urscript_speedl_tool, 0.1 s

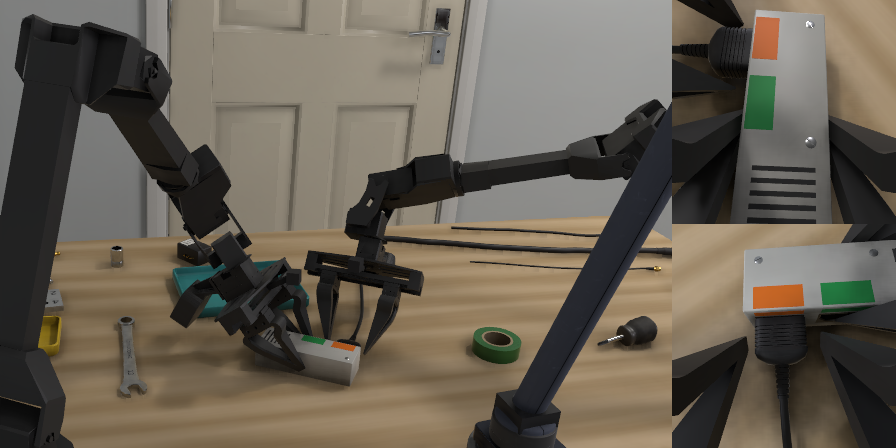R 58 514 889, -16 79 -60, -96 0 27, 46. L 0 519 860, 61 77 -18, -28 -1 -96, 41. Camera 535, 3 37 93, 100 -8 0

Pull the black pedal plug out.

speedl(in_tool([-0.001, -0.003, 0.013, 0.00, 0.00, 0.00]), a=5) # right
rq_move(77) # right
speedl(in_tool([0.000, 0.000, 0.000, 0.00, 0.00, 0.00]), a=5) # left
rq_move(134) # left
